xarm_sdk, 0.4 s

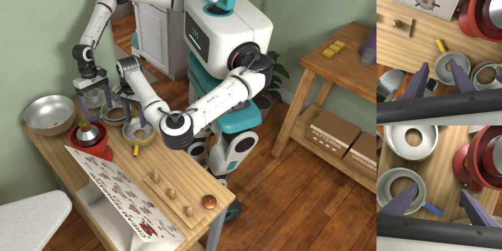R 523 -132 123, 0 24 -97, 88 46 12, 100. L 401 42 186, 1 -1 -100, 74 -67 1, 50. Base. Camera 512 805 1001, -27 -61 -74, -93 37 3
right.set_servo_cartesian([523.3, -132.5, 123.2, 173.1, -12.2, 119.0])
right.set_gripper_position(664)
left.set_servo_cartesian([401.4, 41.8, 185.7, 179.3, -0.2, 48.0])
left.set_gripper_position(329)
base.move(0.0, 0.0, 0.0)

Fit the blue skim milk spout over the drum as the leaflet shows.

right.set_servo_cartesian([505.7, -159.3, 74.0, 180.1, -0.2, 126.8])
left.set_servo_cartesian([316.1, 56.1, 147.2, 179.8, 0.0, 57.4])
